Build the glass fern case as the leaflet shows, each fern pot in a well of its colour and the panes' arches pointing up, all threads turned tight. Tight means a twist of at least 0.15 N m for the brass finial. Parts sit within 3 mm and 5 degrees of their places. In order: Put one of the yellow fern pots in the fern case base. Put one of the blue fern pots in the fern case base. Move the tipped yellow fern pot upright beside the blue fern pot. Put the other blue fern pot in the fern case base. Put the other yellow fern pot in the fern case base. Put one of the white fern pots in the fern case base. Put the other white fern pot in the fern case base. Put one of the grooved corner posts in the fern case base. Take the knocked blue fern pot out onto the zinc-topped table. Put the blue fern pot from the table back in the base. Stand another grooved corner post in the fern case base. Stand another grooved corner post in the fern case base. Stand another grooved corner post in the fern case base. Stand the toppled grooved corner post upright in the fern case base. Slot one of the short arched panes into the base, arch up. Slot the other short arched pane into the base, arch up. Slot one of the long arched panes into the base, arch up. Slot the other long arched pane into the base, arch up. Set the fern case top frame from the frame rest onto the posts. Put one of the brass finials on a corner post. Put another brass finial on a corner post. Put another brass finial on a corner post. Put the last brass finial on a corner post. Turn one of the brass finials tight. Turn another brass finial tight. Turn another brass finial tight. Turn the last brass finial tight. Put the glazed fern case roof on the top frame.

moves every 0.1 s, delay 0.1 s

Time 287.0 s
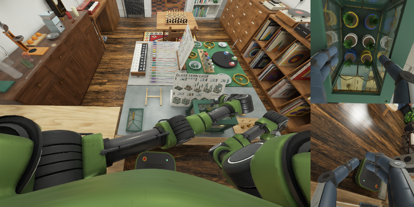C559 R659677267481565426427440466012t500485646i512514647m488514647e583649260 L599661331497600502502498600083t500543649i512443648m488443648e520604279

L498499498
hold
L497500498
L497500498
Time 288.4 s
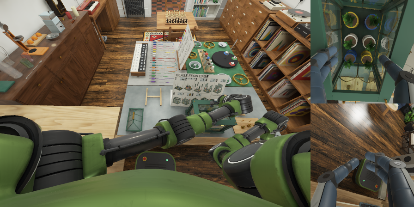C559 R659677267481565426427440466012t500485646i512514647m488514647e583649260 L599663331497600502502498600083t500543649i512443648m488443648e520604279

hold
hold
hold
L498501496t500521495i500483494m500482494
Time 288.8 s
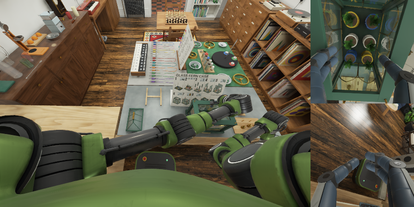C559 R659677267481565426427440466012t500485646i512514647m488514647e583649260 L599663331497600501503499600083t500543649i512442647m488443648e520603279

L498501495t500510497i500504499m500503499
L497501494t500506497i500509499m500508499
L497501494t500502499i500511500m500510500
L497502495t500498499i500501500m500499500
L498501496t500491499i500502500m500501500
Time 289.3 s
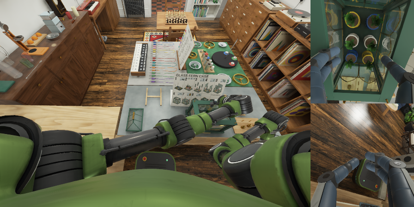C559 R659677267481565426427440466012t500485646i512514647m488514647e583649260 L599663330497600501502499600080t500547646i512450646m488450647e520604279

Lt500488499i500505500m500505500
L498500496t500489499i500508500m500507500
Lt500505500i500503500m500503499
Lm500501500
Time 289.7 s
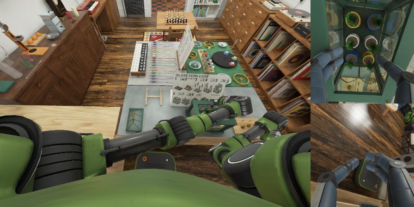C559 R659677267481565426427440466012t500485646i512514647m488514647e583649260 L599664329497600502502498600063t500536645i512456647m488456647e520605278

hold
Lm500499500
Lm500499500
hold
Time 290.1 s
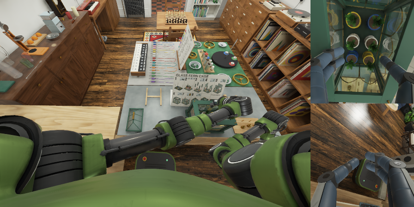C559 R659677267481565426427440466012t500485646i512514647m488514647e583649260 L599664329497600502502498600071t500544645i512456647m488457647e520605278

hold
Lm500499500
L497498498
hold
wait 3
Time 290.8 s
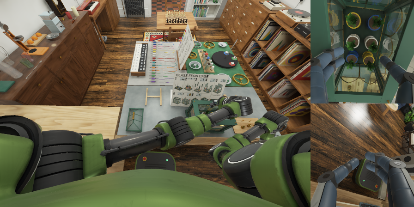C559 R659677267481565426427440466012t500485646i512514647m488514647e583649260 L599664329497600502502498600071t500544645i512456647m488457647e519606278

R501496499502498495500 L498492499
R504493498505497490500 L498484499
R506488497508494483500 L495473497
R507481496510493477500 L490466495
R507470495511492472500 L477462489500500499500
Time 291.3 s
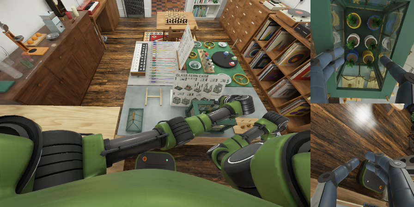C559 R661676267490570429423449461012t500485646i512514647m488514647e580650258 L598660329497600502502498600071t500544645i512456647m488456647e519606278

R505461494512491468500 L465463484499499499500
R502456494512491469500 L456469480498499498500
R499456494511492472500 L455475480
R498462495508494478500 L461482483498499499500
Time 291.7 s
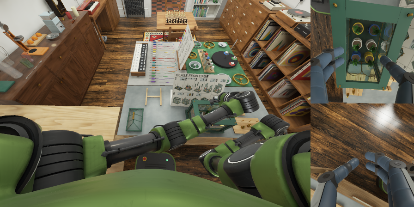C559 R664665266521577440416482448012t500485646i512514647m488514647e568654251 L590648325499600502501498600071t500544645i512456647m488456647e513617276

R498470496505496484500 L470488487
R499482497503498491500 L482493492499499500500
hold
hold
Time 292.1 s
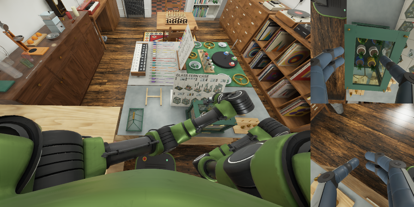C559 R664654265540575448418504443012t500485646i512514647m488514647e562655247 L579643320500600500500500600071t500544645i512456647m488456647e507625274

hold
R498499499
L498499498
hold
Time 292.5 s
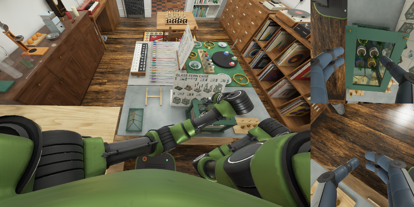C559 R664654265541575448418505443012t500485646i512514647m488514647e561655247 L579643320500600500500500600071t500544645i512456647m488456647e506625273

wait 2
R498500499
hold
R498499499
R499499499500500499500
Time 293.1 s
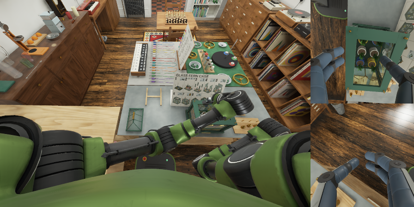C559 R664654265541575448418505443012t500485646i512514647m488514647e561655247 L579643320500600500500500600071t500544645i512456647m488456647e507625273

hold
R499499499
B500498500
B500493500
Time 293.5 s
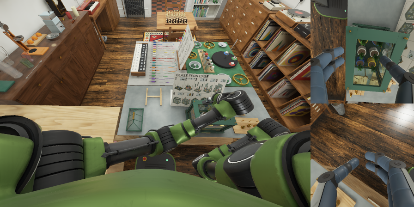C559 R664654265542575448418506443012t500485646i512514647m488514647e560655247 L579643320500600500500500600071t500544645i512456647m488456647e507625273

B500486500
B500478500
L502500499 B500470500
B500462500
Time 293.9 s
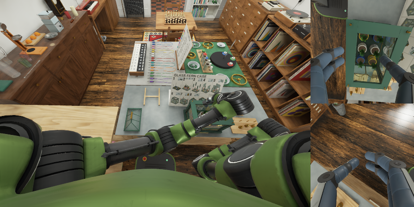C559 R665653265542574448418506443012t500485646i512514647m488514647e562655247 L579643320500600500500500600071t500544645i512456647m488456647e508625273

B500456499
B500451499
B500447500
B501443500
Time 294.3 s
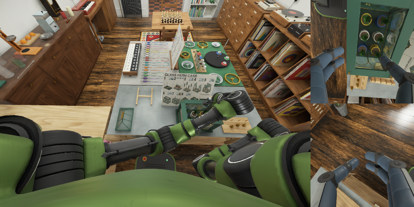C559 R664654265542574448418506443012t500485646i512514647m488514647e558655247 L579643320500600500500500600071t500544645i512456647m488456647e504625273

B501440499
B500438499
B500437500
B500437500
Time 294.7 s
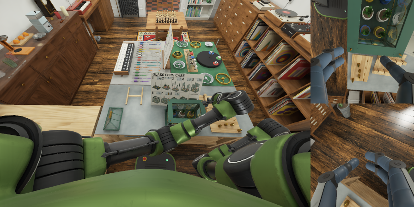C559 R664654265542574448418506443012t500485646i512514647m488514647e558655247 L579643320500600500500500600071t500544645i512456647m488456647e504625273

B500439499
B500442499
B500445500
B500449500
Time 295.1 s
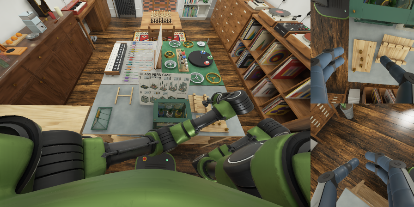C559 R664654265542575448418506443012t500485646i512514647m488514647e560655247 L578643320500600500500500600071t500544645i512456647m488456647e506625273

B500454500
B500461499
B500467500
B500475500
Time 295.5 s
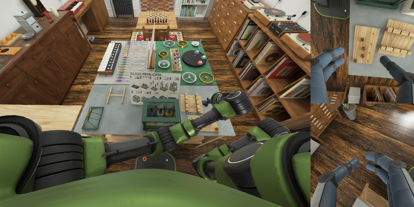C559 R663654265541575448418506443012t500485646i512514647m488514647e558655247 L578643320500600500500500600071t500544645i512456647m488456647e504626273

B500482500
B500491499
hold
hold
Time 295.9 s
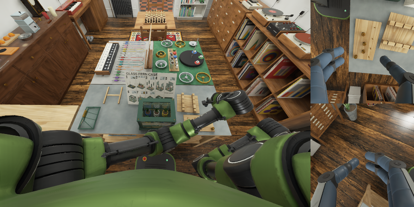C559 R663654265542575448418506443012t500485646i512514647m488514647e559655247 L578643320500600500500500600071t500544645i512456647m488456647e505626273

hold
hold
hold
L500509499t500495500i500504500m500504500
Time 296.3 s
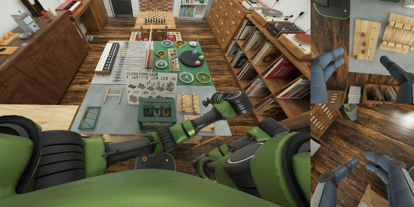C559 R664654265542574448418506443012t500485646i512514647m488514647e561655247 L579643320500600500500500600071t500544645i512456647m488456647e507625273

L498519499t500487500i500512500m500512500
L496534500i500512500
L496544500t500488500i500512500m500512500
L497554501t500499500i500501500m500501500
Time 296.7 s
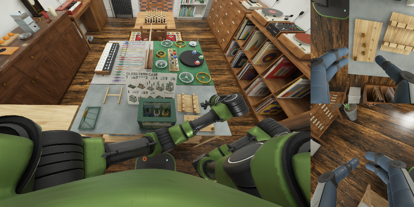C559 R664654265542574448418506443012t500485646i512514647m488514647e560655247 L578648320500600500500500600053t500535645i512465647m488465647e505627273

L498560501t500496499i500503499m500504499
L498563501t500497500i500503500m500504500
L497563500i500505500m500505500
L497560500t500497500m500505500
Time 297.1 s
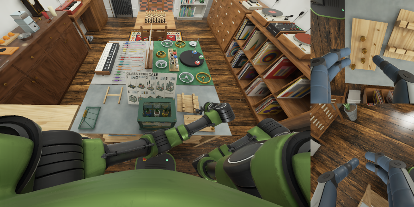C559 R664654265542574448418506443012t500485646i512514647m488514647e560655247 L578670321499600500500500600041t500529645i512470646m488471647e500632271

L497554500t500499500i500501500m500501500
L497543500t500495499i500503499m500504499
L498533499500499500500t500499500i500502500m500502500
L499519499t500498500i500502500m500503500
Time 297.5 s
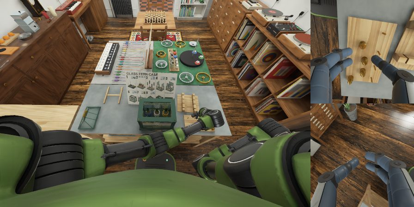C559 R664654265542574448418506443012t500485646i512514647m488514647e561655247 L577688321499600500500500600034t500525645i512473646m488474646e498634270

Lt500501501m500500501
hold
Lm500499500
hold
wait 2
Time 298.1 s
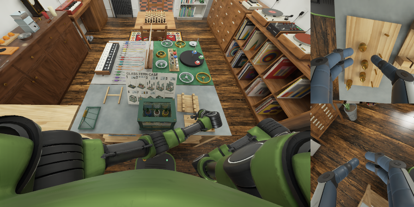C559 R664654265542574448418506443012t500485646i512514647m488514647e561655247 L577691321499600500499500600034t500526646i512475646m488475647e498634270

hold
L500500500
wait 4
L498507500501500499500
L497516501
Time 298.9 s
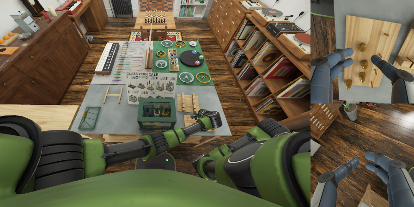C559 R664654265542574448418506443012t500485646i512514647m488514647e561655247 L578691321499600500499500600034t500526646i512475646m488475647e498634271

L496526501
L497530500
L498528499
L499523499
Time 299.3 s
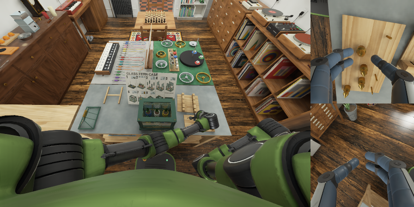C559 R664654265542574448418506443012t500485646i512514647m488514647e561655247 L577698322500600500499500600034t500526646i512475646m488475647e498634271

L499514499
hold
hold
hold
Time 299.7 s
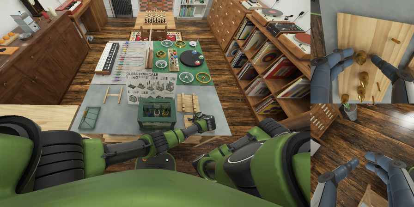C559 R664654265542574448418506443012t500485646i512514647m488514647e560655247 L577705322500600500499500600034t500526646i512475646m488475647e498634271

Lt500496500i500503500m500504500
Lt500495500i500504500m500505500
Lt500495500i500504500m500505500
Lt500495500i500504500m500505500
Lt500495500i500504500m500505500
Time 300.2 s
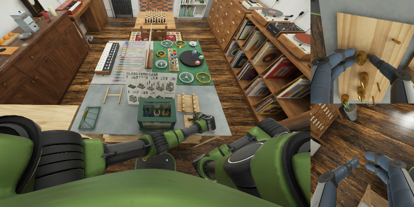C559 R664654265542574448418506443012t500485646i512514647m488514647e561655247 L577705322500600500499500600026t500522646i512478646m488479647e498634271

Lt500495500i500504500m500505500
Lt500495500i500504500m500505500
Lt500497500i500504500m500505500
Lt500501500i500504501m500501500
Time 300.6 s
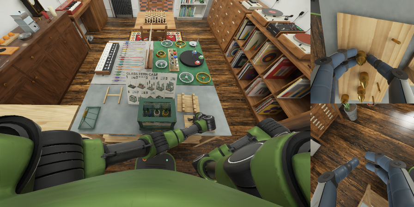C559 R664654265542574448418506443012t500485646i512514647m488514647e561655247 L577705322500600500499500600017t500517646i512482646m488484647e498634271

Lt500497499i500501500m500503499
Lt500493497i500503499m500505498
Lt500489496i500504497m500507497
Li500505497
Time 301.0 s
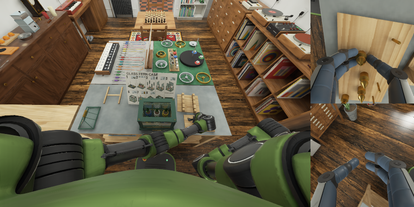C559 R664654265542574448418506443012t500485646i512514647m488514647e561655247 L577705322500600500499500600015t500516645i512483647m488485647e498634271

Li500506498
hold
Lm500507497
Li500507498
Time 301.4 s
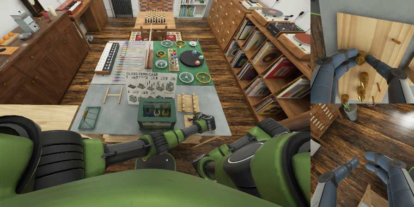C559 R664654265542574448418506443012t500485646i512514647m488514647e561655247 L577705322500600500499500600014t500515645i512483646m488485647e498634271

hold
hold
R499497499 L499497499
R499493499e501494500 L499492499e501493501
R499485499e501486500 L499485499e501485501
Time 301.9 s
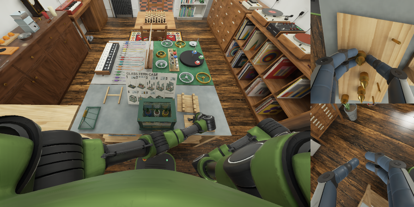C559 R664654265542574448418506443012t500485646i512514647m488514647e561655247 L577705322500600500499500600014t500515645i512483646m488485646e498634271

R498477499e501478500 L499477500e501477501
R498470499e502474501 L499470499e500474500
R498467499e503473502 L499466499e500473500
R499468499e503473502 L499468499e500473500
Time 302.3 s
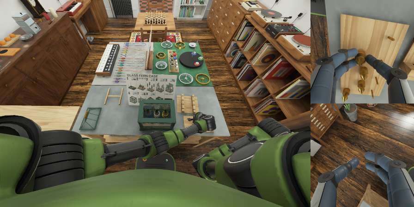C559 R664653265542574448418506443012t500485646i512514647m488514647e561655247 L577704322500600500499500600014t500515645i512483646m488485646e498634271

R499470499e502473501 L499470499e501473501
R499472499e501473501 L499472499e501472501
R499472499e501473500 L499472499e501472501
R499473499e501473500 L499473499e501472501
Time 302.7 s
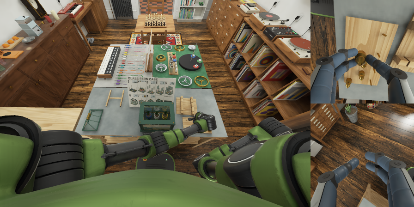C559 R664652265542574448418506443012t500485646i512514647m488514647e561654247 L577703322500600500499500600014t500515645i512483646m488485646e498633271

R499474499e500473500 L499474499e501472501
R499473499e500473500 L499473499e501472501
R499473499e500473500 L499472499e501472501
R499472499e501473500 L499472499e501472501
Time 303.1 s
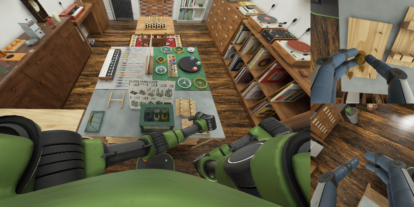C559 R664652265542574448418506443012t500485646i512514647m488514647e561655247 L577703322500600500499500600014t500515645i512483646m488485646e498634271

R499474499e500473500 L499474499e501472501
R498479499e497474499 L498479499e502471501
R498487498e497481498 Le502479501
hold
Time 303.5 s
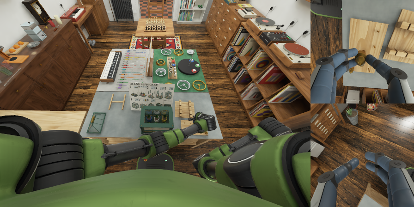C559 R664653265542574448418506443012t500485646i512514647m488514647e561655247 L577703322500600500499500600014t500515645i512483646m488485646e498634271

L499498499
hold
hold
L499498499
R499498499
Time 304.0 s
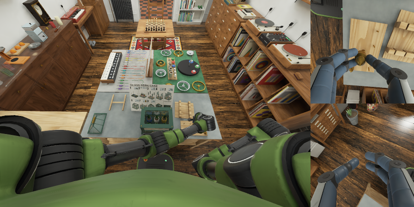C559 R664654265542574448418506443012t500485646i512514647m488514647e560655246 L577705322500600500499500600014t500515645i512483646m488485646e498634271

L496497501500499500500
L490494506500496500500
L481490513499491499500t500493497i500508497m500507498
L470485522499486499500
L461480529499482499500
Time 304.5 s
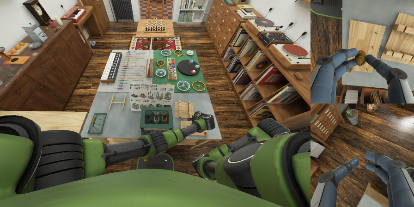C559 R664654265542574448418506443012t500485646i512514647m488514647e560655247 L575704323500600500495500600014t500515645i512483646m488485646e497635271

L454477534499479500500
L451476537499477500500
L449476538498476500500
L449477539498475500500
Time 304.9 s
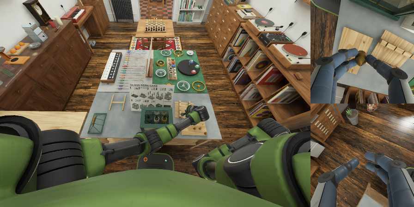C559 R664654265542574448418506443012t500485646i512514647m488514647e560655247 L561697334501600499473501596014t500515645i512483646m488485646e490638275

L448478539498475500500
L449480538499476500500
L452484535499478500500
L459490530499481500500
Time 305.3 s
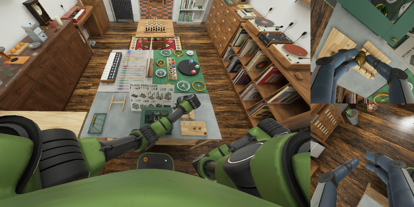C559 R664654265542574448418506443012t500485646i512514647m488514647e561655247 L546691346503600497450504586014t500515645i512483646m488485646e484639280

L470499522499486501500
L481506513500491501500
L491507505
hold
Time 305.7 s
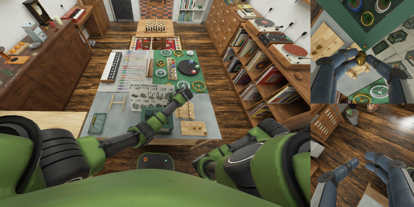C559 R664654265542574448418506443012t500485646i512514647m488514647e561655246 L533689356503600497432505573014t500515645i512483646m488485646e481639285

hold
hold
L494500496
L491502493
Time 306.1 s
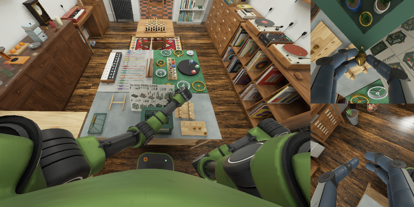C559 R664654265542574448418506443012t500485646i512514647m488514647e561655246 L533690356503600497431504572014t500515645i512483646m488485646e481639285

L491503493
L494503495
L497503497
L499503498
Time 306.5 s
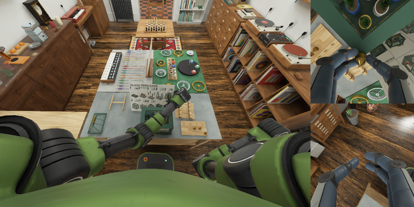C559 R664654265542574448418506443012t500485646i512514647m488514647e561655246 L531691355503600497431504572014t500515645i512483646m488485646e479641283

L499504499
L499503499
L499502499
hold
